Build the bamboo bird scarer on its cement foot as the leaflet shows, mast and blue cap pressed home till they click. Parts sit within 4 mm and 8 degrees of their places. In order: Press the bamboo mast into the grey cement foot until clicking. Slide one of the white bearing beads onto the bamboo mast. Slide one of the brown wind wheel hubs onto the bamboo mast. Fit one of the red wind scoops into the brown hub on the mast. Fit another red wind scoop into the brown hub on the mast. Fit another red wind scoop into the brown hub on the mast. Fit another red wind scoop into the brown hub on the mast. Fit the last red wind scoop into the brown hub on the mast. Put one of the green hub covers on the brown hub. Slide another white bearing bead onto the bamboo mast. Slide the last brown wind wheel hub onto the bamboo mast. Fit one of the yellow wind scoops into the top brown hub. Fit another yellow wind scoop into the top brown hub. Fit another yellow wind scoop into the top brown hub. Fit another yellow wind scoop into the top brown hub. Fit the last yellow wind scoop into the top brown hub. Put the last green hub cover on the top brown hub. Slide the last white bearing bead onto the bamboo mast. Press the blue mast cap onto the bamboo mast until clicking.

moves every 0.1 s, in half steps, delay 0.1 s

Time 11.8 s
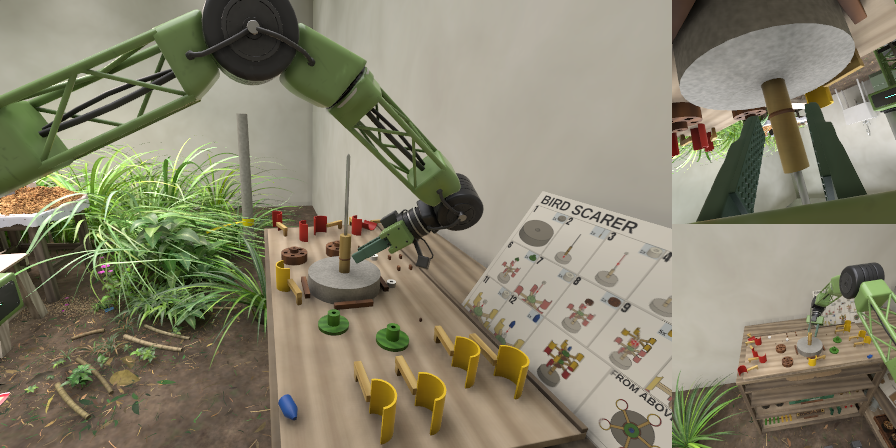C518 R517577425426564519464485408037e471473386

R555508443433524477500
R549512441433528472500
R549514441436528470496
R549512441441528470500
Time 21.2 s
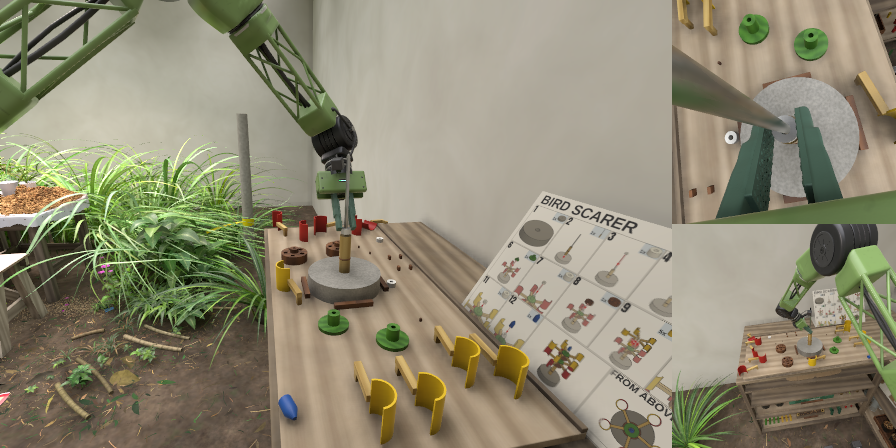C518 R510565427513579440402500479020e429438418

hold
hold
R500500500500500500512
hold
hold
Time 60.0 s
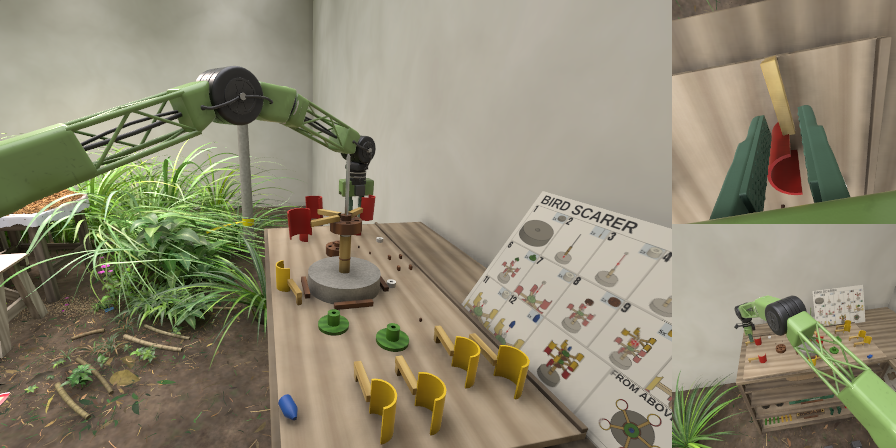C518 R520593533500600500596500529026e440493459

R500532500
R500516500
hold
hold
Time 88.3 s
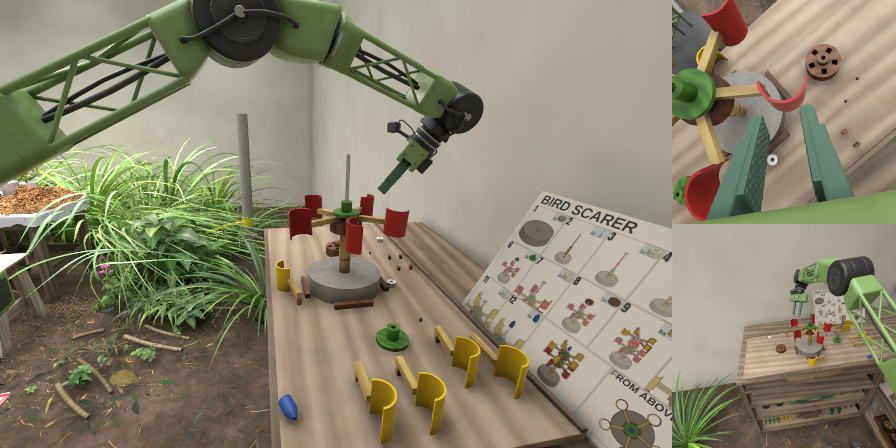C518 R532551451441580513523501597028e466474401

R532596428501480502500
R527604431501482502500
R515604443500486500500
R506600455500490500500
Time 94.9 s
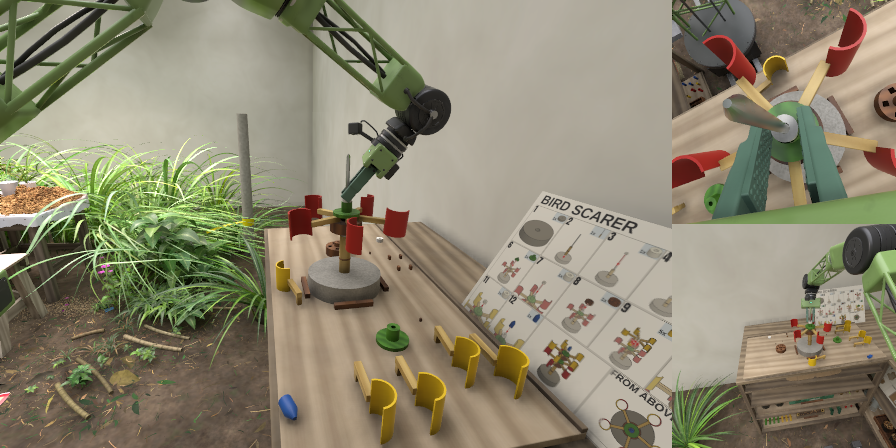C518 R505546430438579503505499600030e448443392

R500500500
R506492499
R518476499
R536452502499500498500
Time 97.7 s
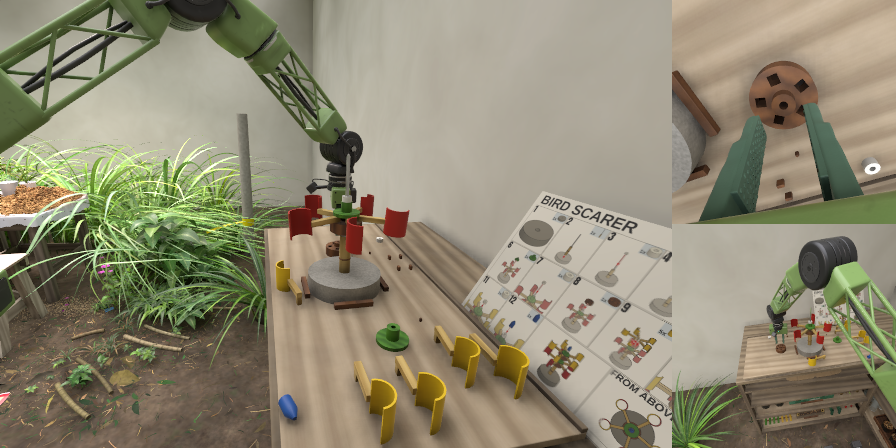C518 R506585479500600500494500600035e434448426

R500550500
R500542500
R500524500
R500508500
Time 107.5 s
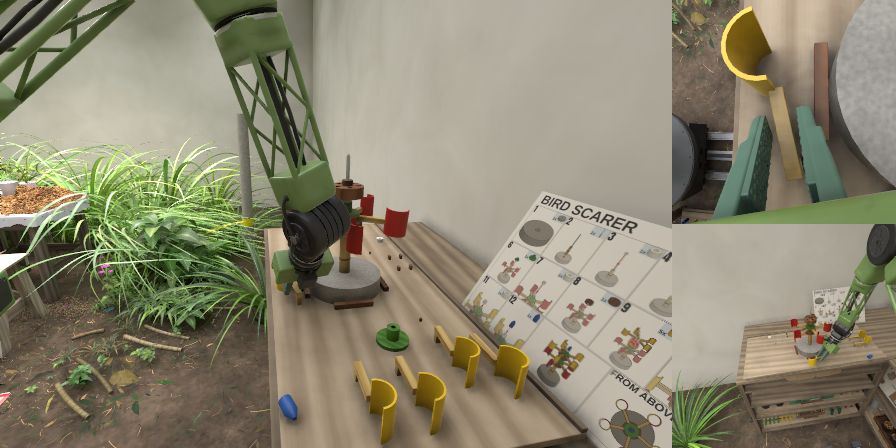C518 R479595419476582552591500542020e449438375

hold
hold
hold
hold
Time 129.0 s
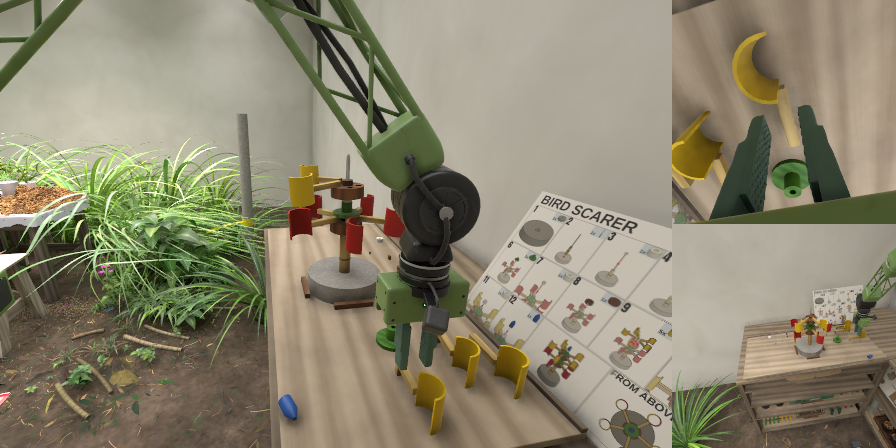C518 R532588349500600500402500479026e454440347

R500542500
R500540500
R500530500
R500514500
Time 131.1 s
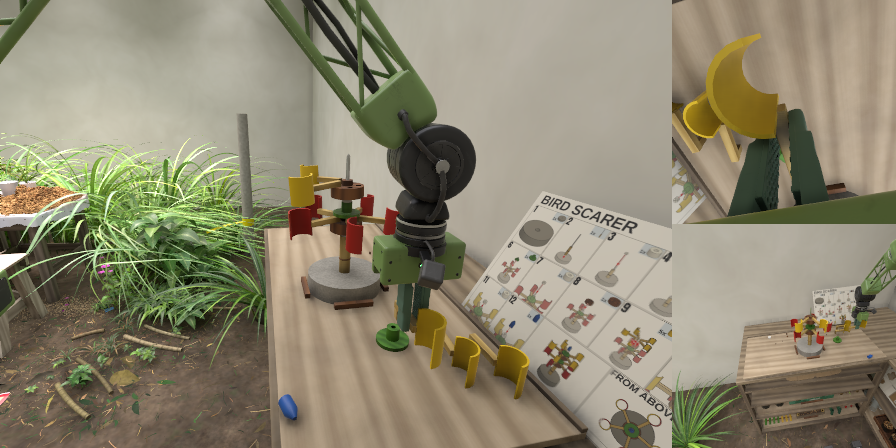C518 R529568356500600500402500479011e443428352

R479398575
R476406581501498502500
R474410587
R474418594
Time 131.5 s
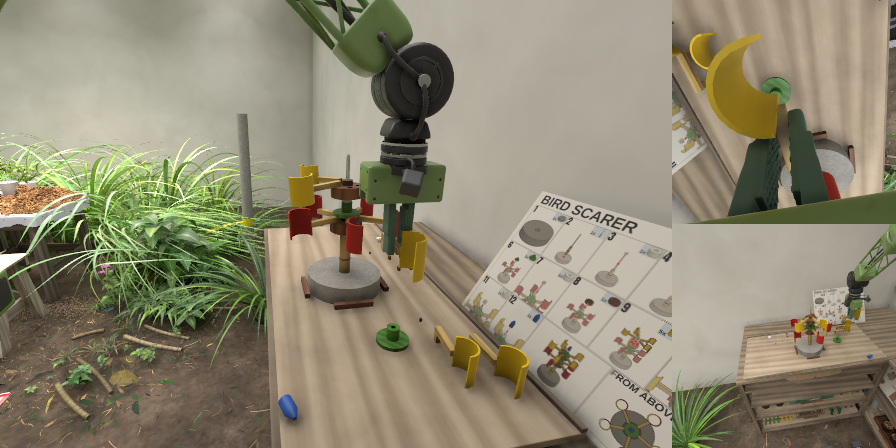C518 R524548373500600500402500478011e430418360

R471426601
R470440608
R468452611500498500500
R467468614
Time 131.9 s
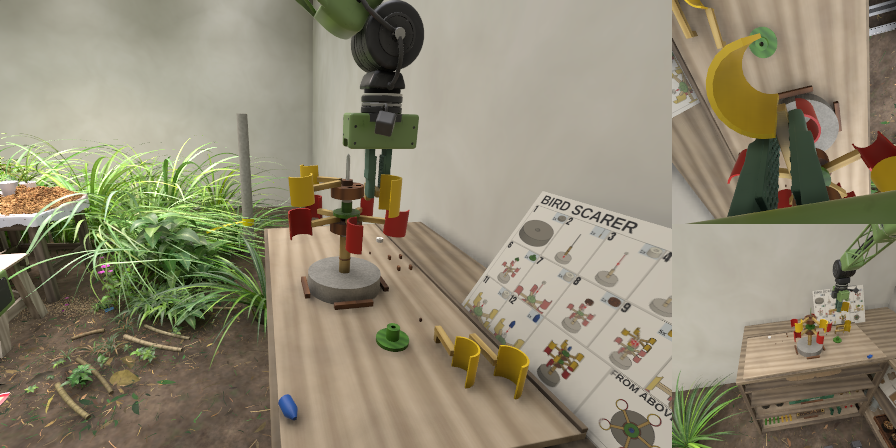C518 R518534396500600500403500478011e421413371

R468482607
R478502578
R489518544
R496516516
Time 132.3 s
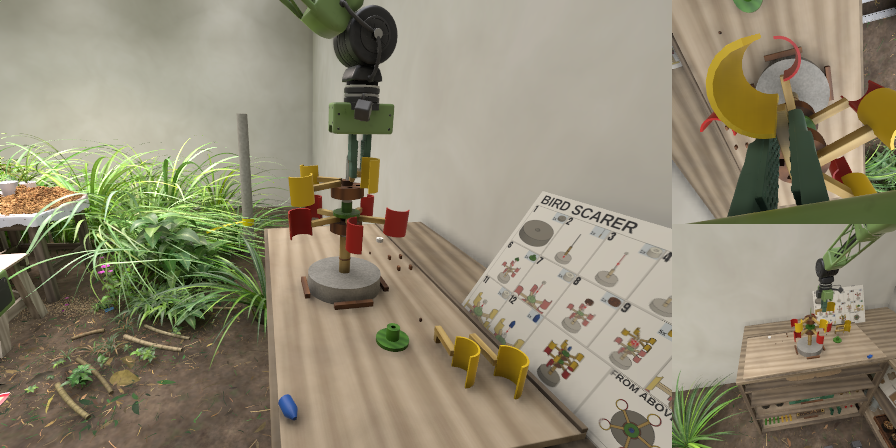C518 R513533413500600499403500477011e418413379

hold
hold
R500500500
R500502500
R500514500
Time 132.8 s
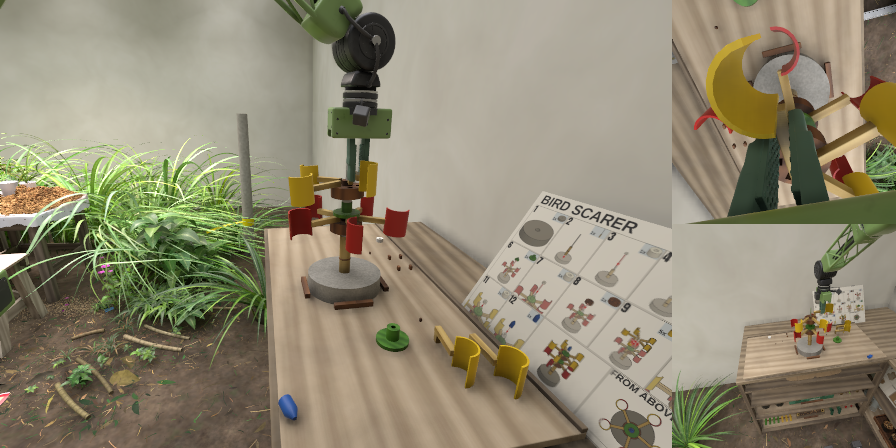C518 R513534414500600500403500477011e419413380

R500526500
R500532500
R500528500
R500518500
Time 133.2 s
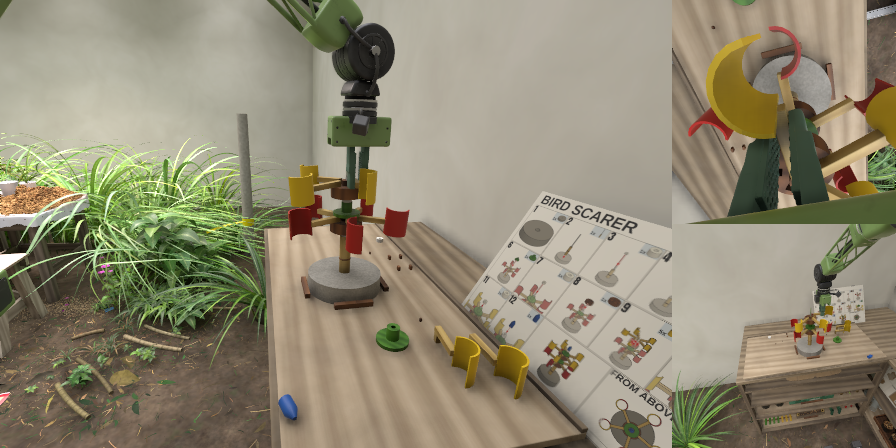C518 R513539414500600500403500477011e421415380

hold
hold
hold
hold
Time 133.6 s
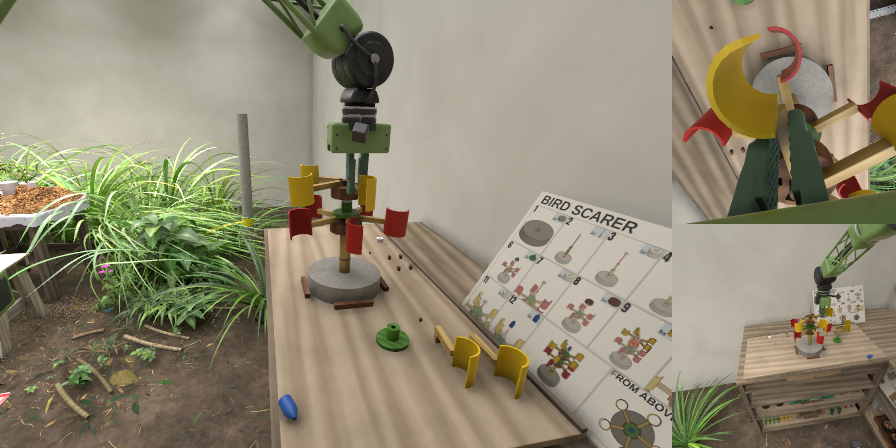C518 R512541414500600500403500477011e421415381

R500500500498500501500
hold
R500502500500500500515
hold
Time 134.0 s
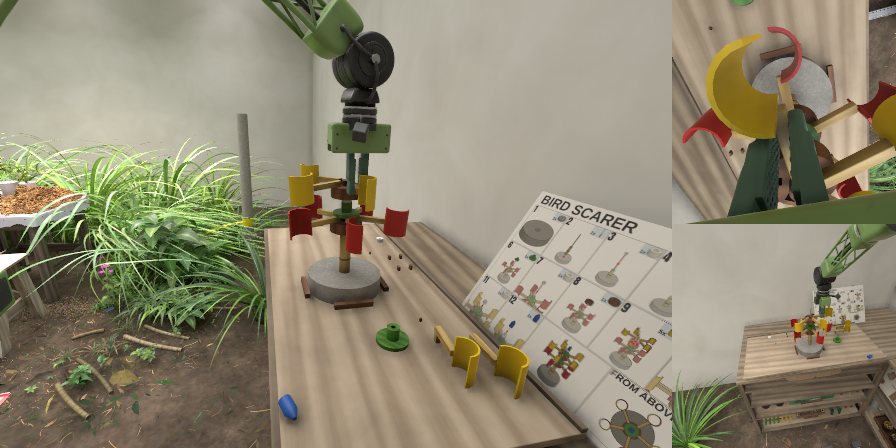C518 R513541414499600499403499477011e421415381

hold
hold
R500488500
R500470500
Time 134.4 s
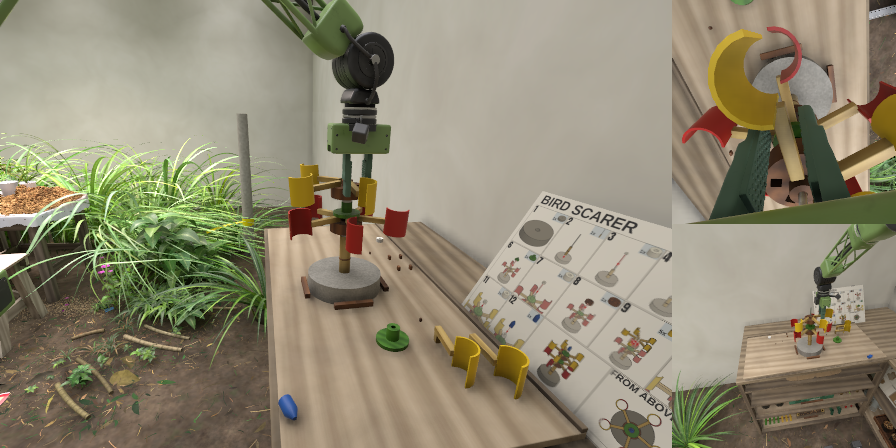C518 R512541414500600500403500477026e421415381

R506442499
R518418494
R545426485500502500500
R578462475500504500500
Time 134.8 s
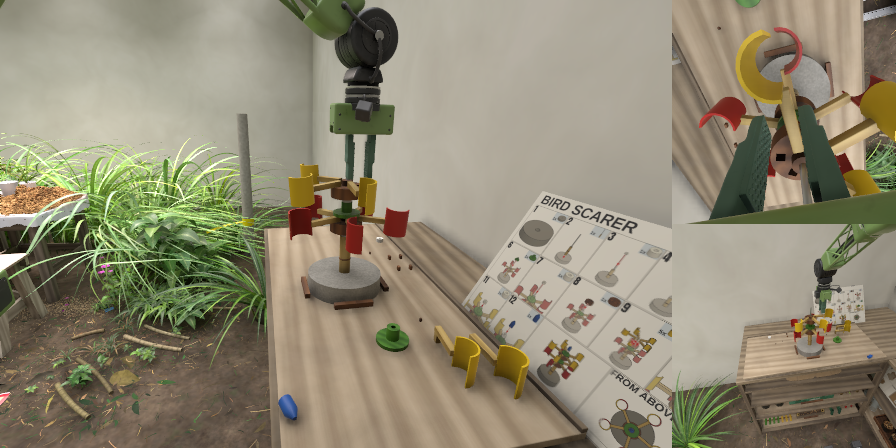C518 R515527413500600500403500477026e419413378

R601510467500506500500
R600542460500506500500
R588564453500504500500
R575580447500504500500
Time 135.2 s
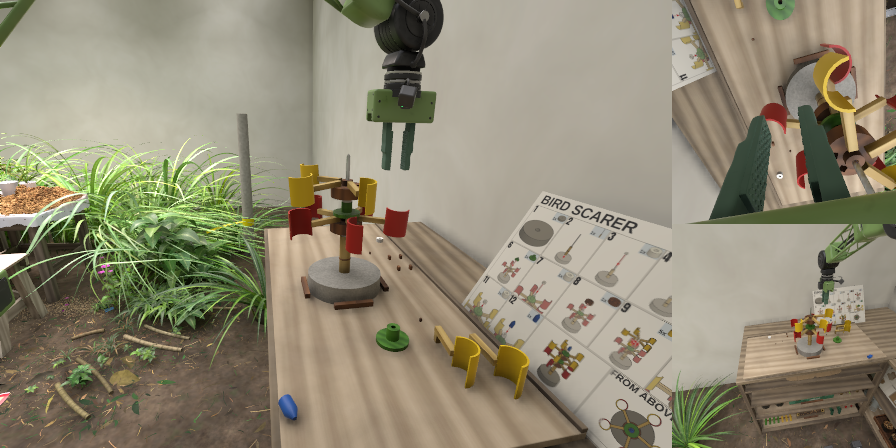C518 R535530406499600500402499481026e434424376

R560586440
R544590437501504497500
R531594433501504497500
R522594431499504498500
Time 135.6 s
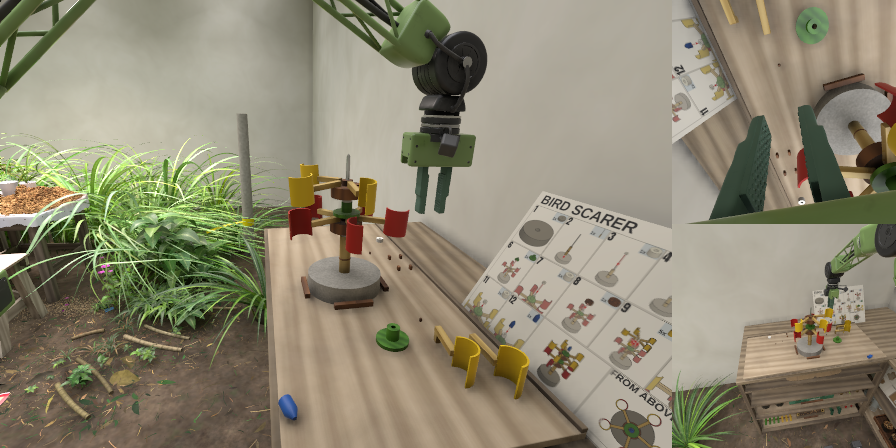C518 R547549393500600500401500484026e447435370

R517596430500504500500
R513596432500504500500
R513596435
R511592440499502498500
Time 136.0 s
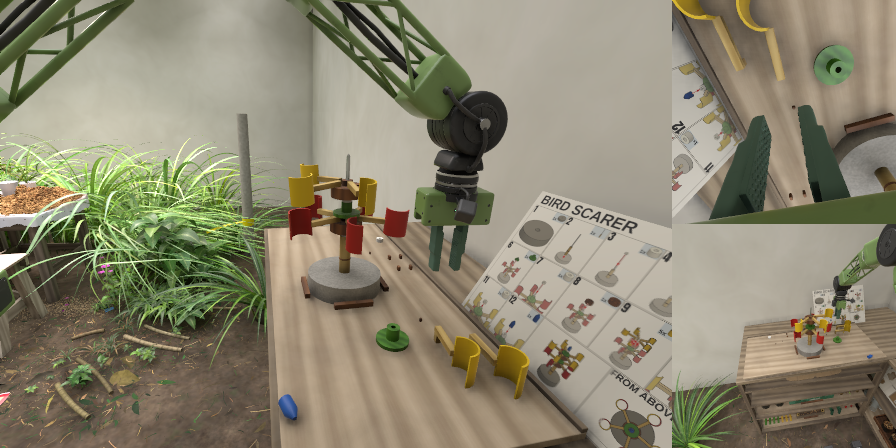C518 R550569378500600500401500487026e456444363

R509578453
R504556472500502500500
R503532489
R501514497
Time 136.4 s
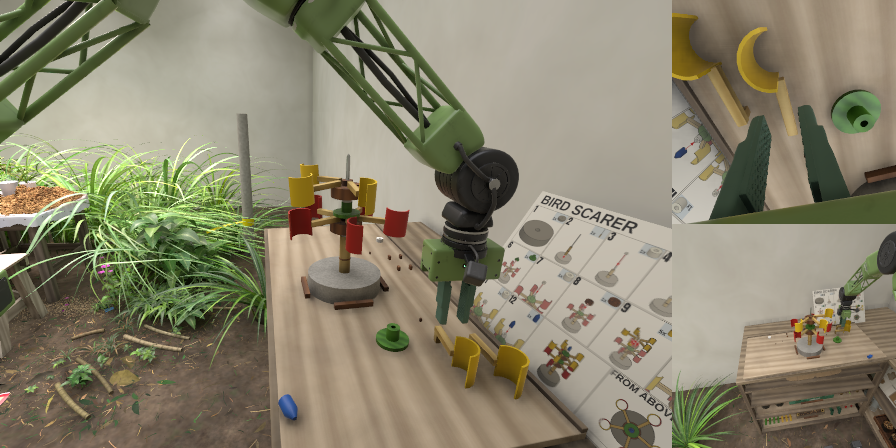C518 R552584369500600500401500488026e461450360

hold
hold
hold
R500516500
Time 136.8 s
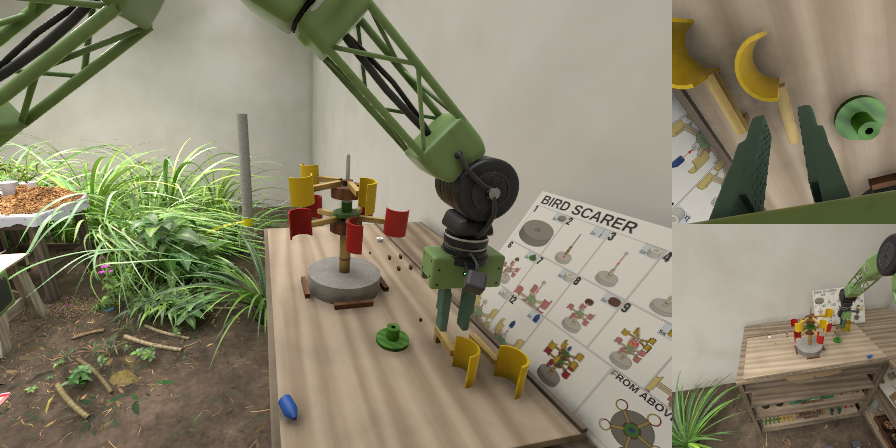C518 R552585369500600500401500488026e461450360

R500530500
R500544500
R500544500
R498540501
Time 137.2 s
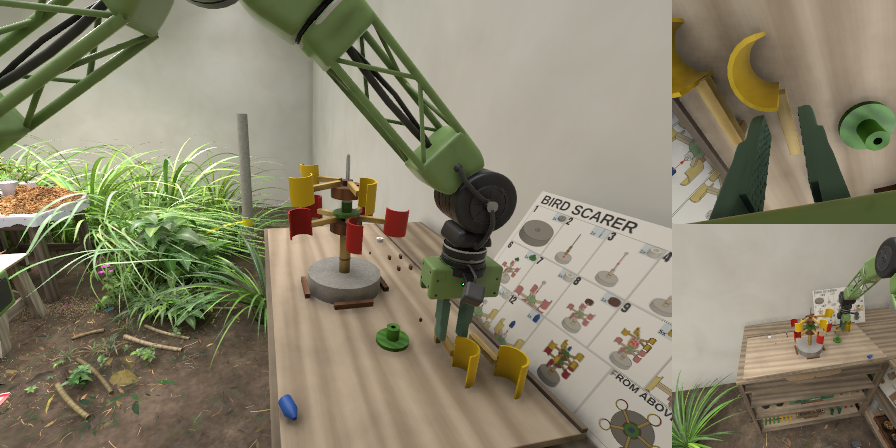C518 R552592369500600500401500488026e464455360

R500530500
R500514500
hold
hold
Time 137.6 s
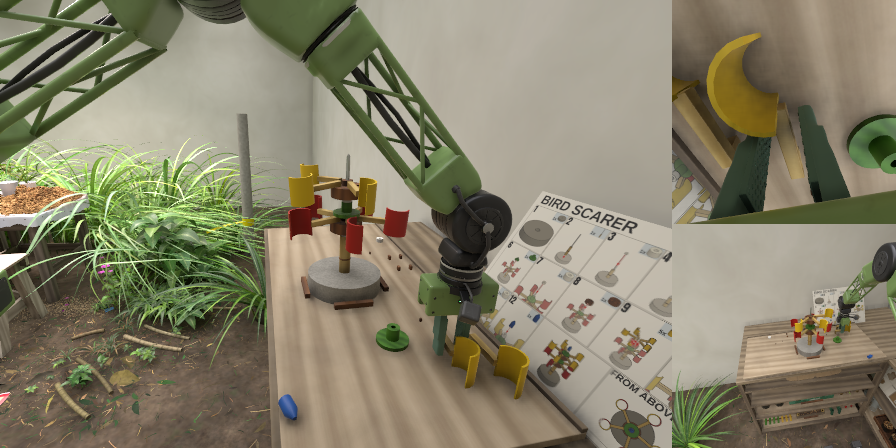C518 R552597369500600500401500488026e466457360

R500500500500500500474
R500500500
hold
hold
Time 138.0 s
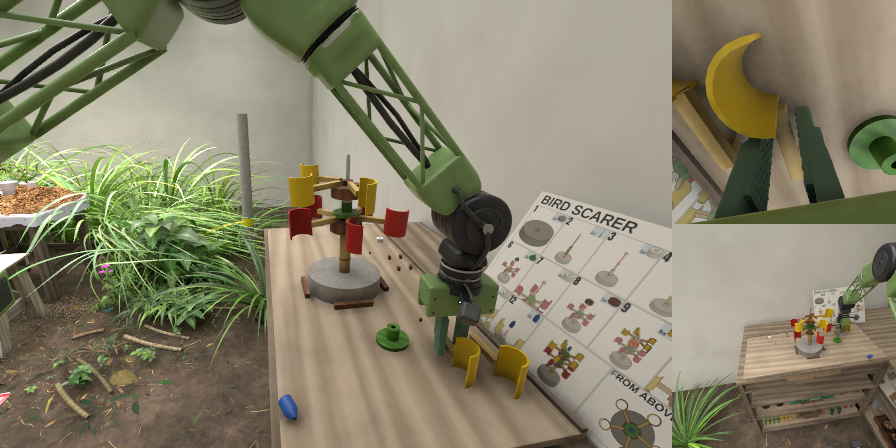C518 R552597369500600500401500488012e466457360

hold
hold
hold
hold
R498476501
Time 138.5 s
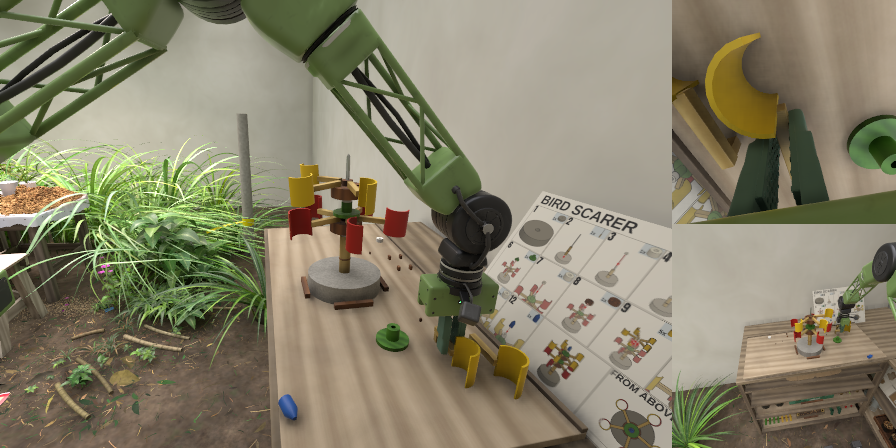C518 R552597369500600500401500488011e466457360

R499450505500496500500
R496424528500476500500
R493414555500452500500
R489404576500436500500
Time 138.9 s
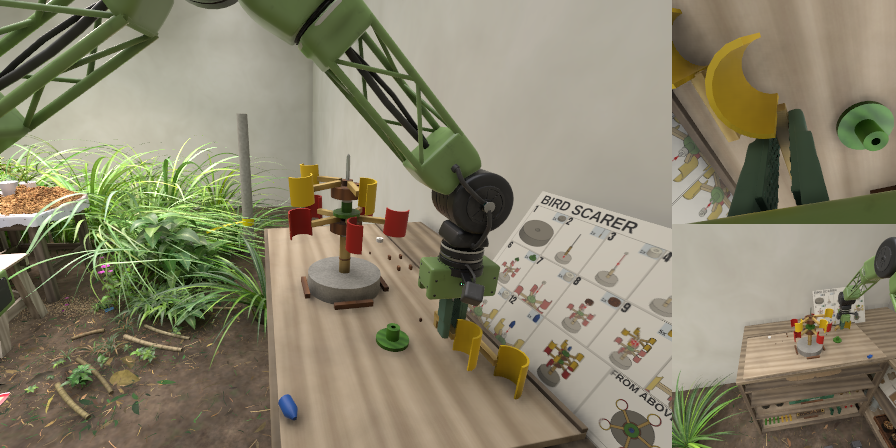C518 R551586373500600500403500476011e460449363

R485404585500426500500
R485410590500422500500
R485416592500422500500
R485416590500422500500
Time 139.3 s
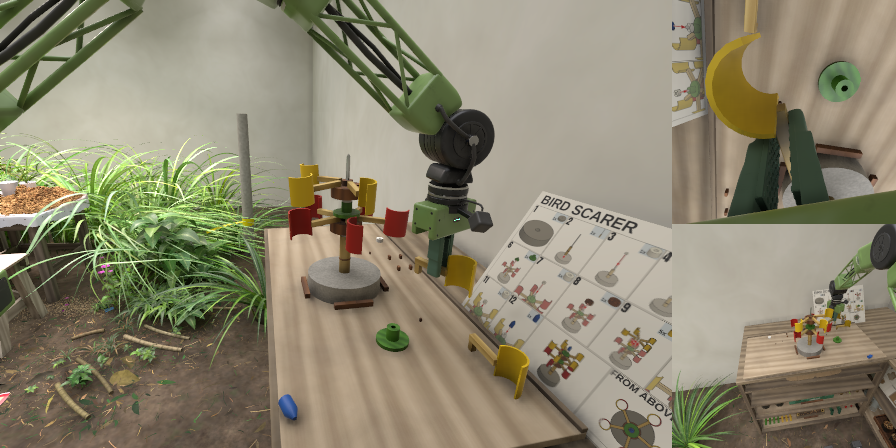C518 R548565392500600500430500429011e451440373

R484420591501420502500
R481422590501420502500
R478428589500420500500
R474432587500420500500
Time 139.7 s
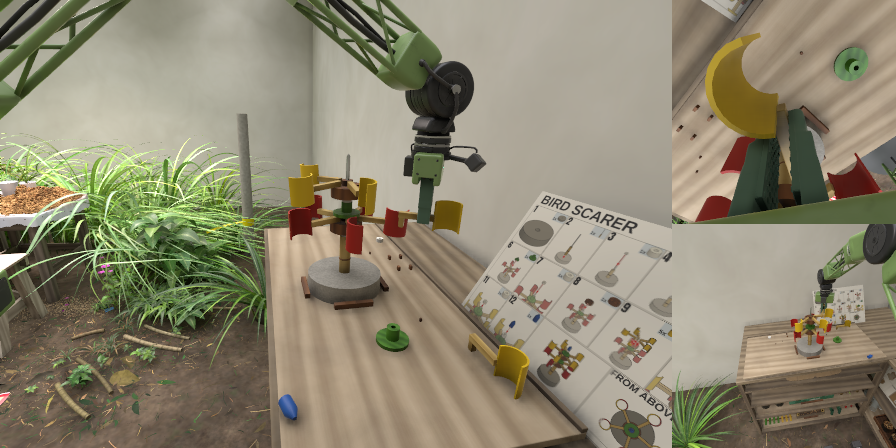C518 R544548411500600500482500402011e443435382

R470434583500422500500
R463440579500422500500
R454450576500420500500
R439462570500420500500
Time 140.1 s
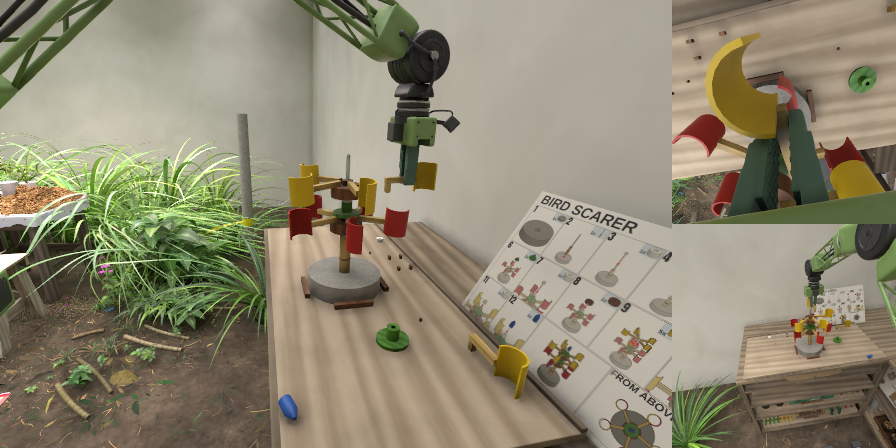C518 R537535429500600500540500408011e435429390

R427476561501422502500
R420492554501424502500
R422504548500430500500
R443516533500452500500
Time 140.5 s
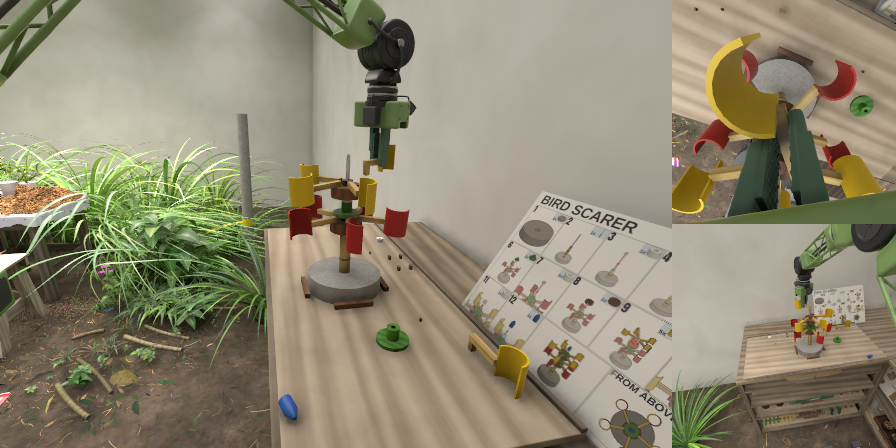C518 R521531442500600500583500445011e424422395

R468522516500474500500
R490520506501488502500
hold
hold
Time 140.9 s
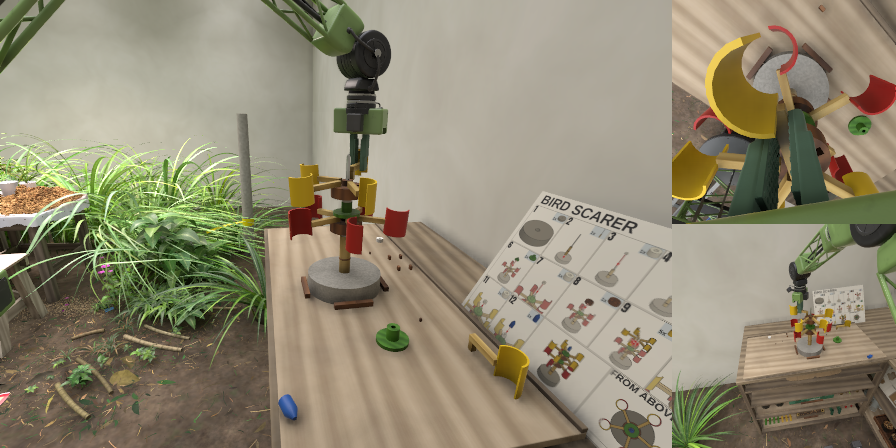C518 R515534445500600500592500461011e422421397

hold
R500510500
R500518500
R500524500
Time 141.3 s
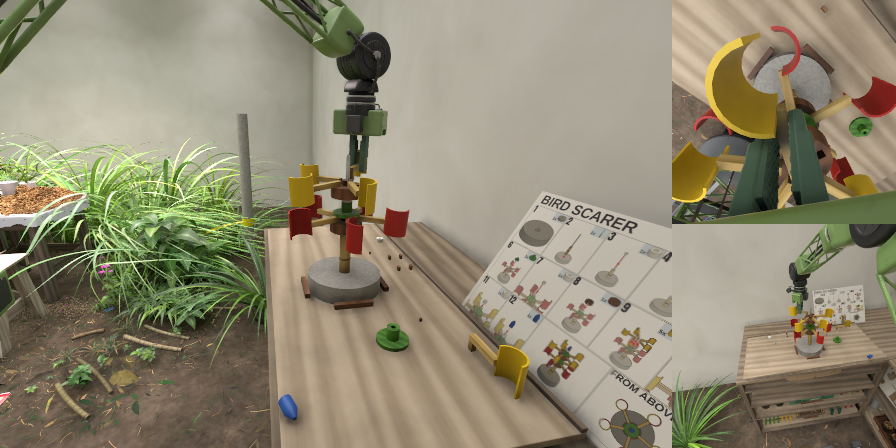C518 R515536445500600500592500461011e423422397

R500522500499500498500
R500522500
R500518500
R500510500
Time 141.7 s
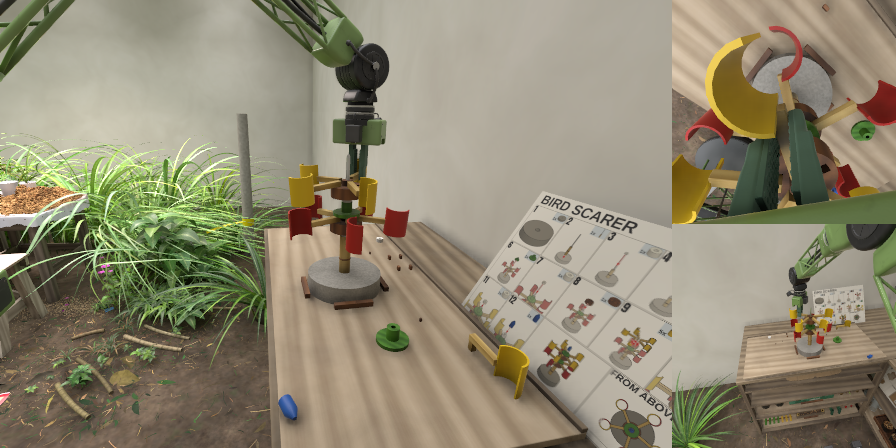C518 R515540445501600500592499461011e424423398

hold
hold
hold
R500502500500500500515
hold
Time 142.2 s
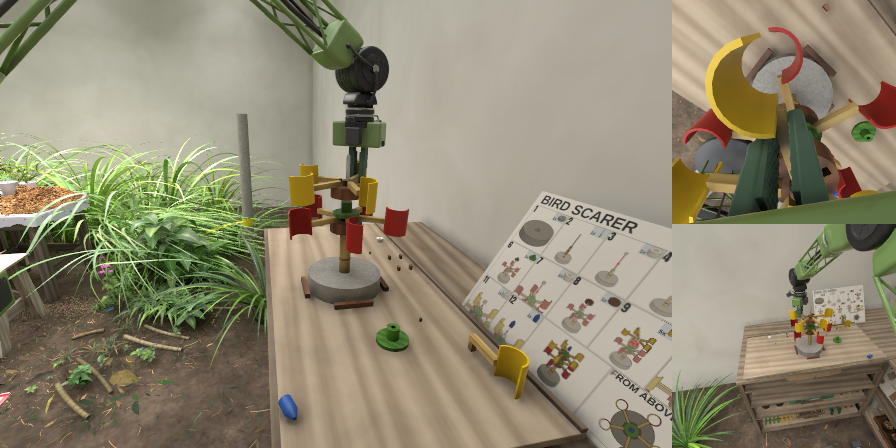C518 R515541445501600500592499461011e424423398

R500500500
hold
R500486500
R500466500
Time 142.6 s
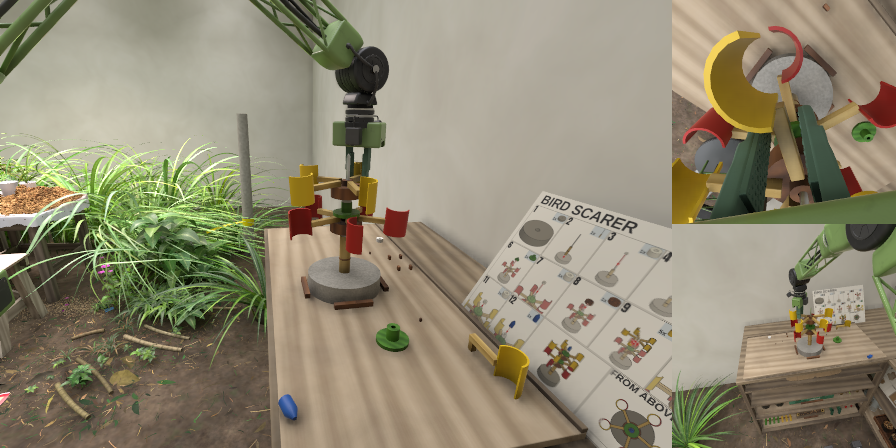C518 R515541445501600500592499461026e424423398

R506440490500498500500
R517416474500494500500
R536426447500488500500
R553462416500482500500
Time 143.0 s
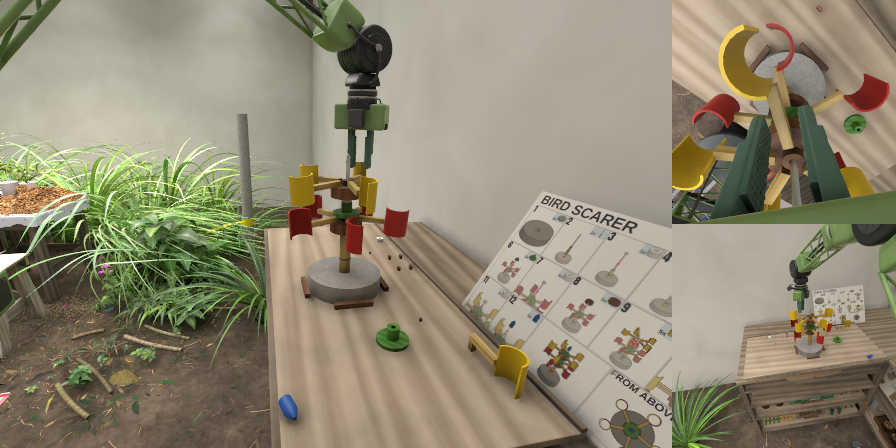C518 R518527442501600500593499464026e422419393

R566504399501480502500
R567530396501478502500
R564544400500478500500
R563554401497478499500
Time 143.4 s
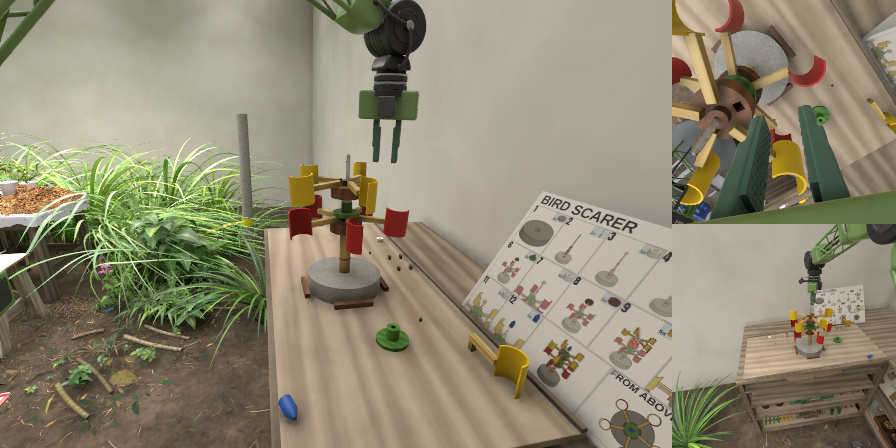C518 R531528421500600501598500479026e431423382

R560562405497480499500
R558568408500480500500
R557572411500480500500
R555578415500482500500
